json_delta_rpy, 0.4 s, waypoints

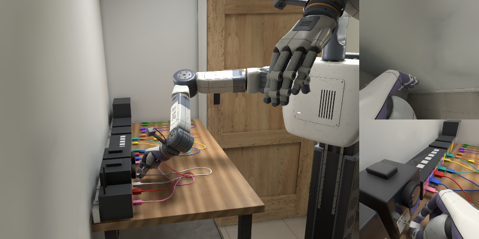R 580 -414 41, 54 -21 -81, -37 -93 0, 2, tips 14 35 124, 16 58 126, 6 45 63, -10 43 56, -22 42 51. L 600 171 433, 0 0 -100, -100 0 0, 96, tips 15 12 123, 21 -106 124, 4 -106 125, -13 -107 122, -28 -104 102. Base. Camera 1104 463 551, -61 -74 -29, -77 64 -2

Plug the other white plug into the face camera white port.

{"right": {"position": {"x": 2.8, "y": -1.1, "z": -1.0}, "grip": 0.00, "thumb": {"thumb_x": 5.2, "thumb_y": 18.4, "thumb_z": -6.3}, "index": {"index_x": 4.0, "index_y": -20.1, "index_z": -8.0}, "ring": {"ring_x": 0.1, "ring_y": 0.4, "ring_z": -0.5}, "little": {"little_x": 0.4, "little_y": 0.1, "little_z": 0.0}}, "left": {"position": {"x": 1.2, "y": -0.5, "z": -0.6}, "rotation": {"roll": 0.0, "pitch": 0.1, "yaw": 0.0}}, "base": {"forward": 0.2, "left": -0.1, "turn_left": 0.0}}
